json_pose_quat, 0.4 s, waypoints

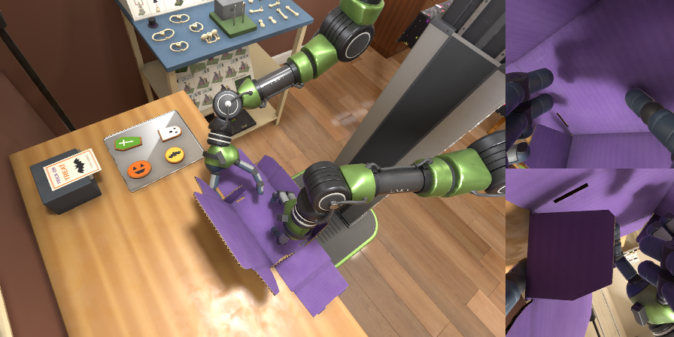R 479 -78 838, -3 86 -51, -94 15 30, 84, tips 0 -53 145, 12 48 147, -12 48 147. L 423 7 815, -6 -45 -89, 57 72 -40, 60, tips 0 39 145, 12 -38 146, -12 -38 146. Base. Camera 680 145 1486, -36 -37 -86, -82 56 11
{"right": {"position": [0.479, -0.078, 0.838], "rotation": [0.277, -0.509, 0.705, 0.409], "gripper": 0.084, "thumb": [0.000, -0.053, 0.145], "index": [0.012, 0.048, 0.147], "middle": [-0.012, 0.048, 0.147]}, "left": {"position": [0.423, 0.007, 0.815], "rotation": [0.042, 0.296, 0.926, -0.230], "gripper": 0.060, "thumb": [0.000, 0.039, 0.145], "index": [0.012, -0.038, 0.146], "middle": [-0.012, -0.038, 0.146]}, "base": [0.000, 0.000, 0.000]}

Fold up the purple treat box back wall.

{"right": {"position": [0.463, -0.079, 0.822], "rotation": [0.370, -0.579, 0.679, 0.261], "gripper": 0.068, "thumb": [0.000, -0.047, 0.146], "index": [0.012, 0.050, 0.147], "middle": [-0.012, 0.049, 0.147]}, "left": {"position": [0.422, 0.009, 0.804], "rotation": [0.035, 0.295, 0.924, -0.240], "gripper": 0.086, "thumb": [0.000, 0.066, 0.144]}}
